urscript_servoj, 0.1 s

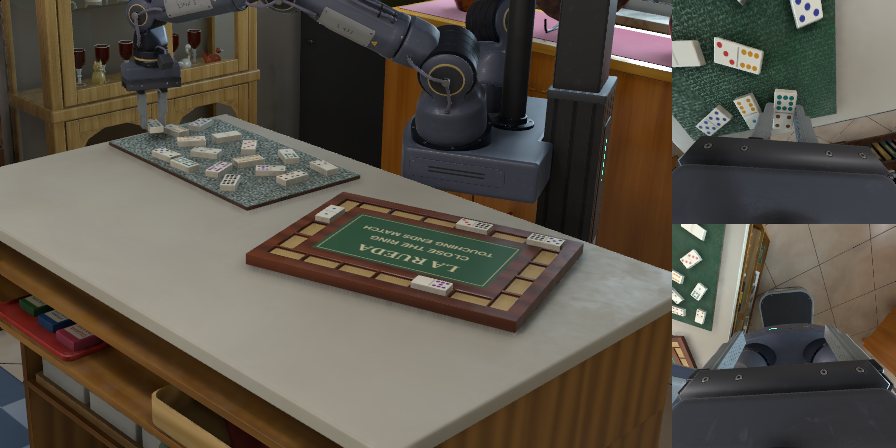R joints -52 16 -2 91 -12 89 52, 309 3 316, 0 0 -100, 0 -100 0, 110. L joints 11 59 11 48 -31 73 138, 647 293 46, 0 0 -100, 71 70 0, 27. Torso joints 482. Base. Camera -447 2178 713, 32 -87 -38, -93 -35 3
servoj([-0.9150, 0.2751, -0.0329, 1.5819, -0.2112, 1.5602, 0.9137]) # right
rq_move(0) # right
servoj([0.1903, 1.0309, 0.1956, 0.8395, -0.5356, 1.2824, 2.4095]) # left
rq_move(193) # left
set_torso([0.482])
set_base([0.000, 0.000, 0.0000])

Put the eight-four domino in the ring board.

servoj([0.2158, 0.9681, 0.2054, 0.9085, -0.5374, 1.2767, 2.3416]) # left
rq_move(221) # left
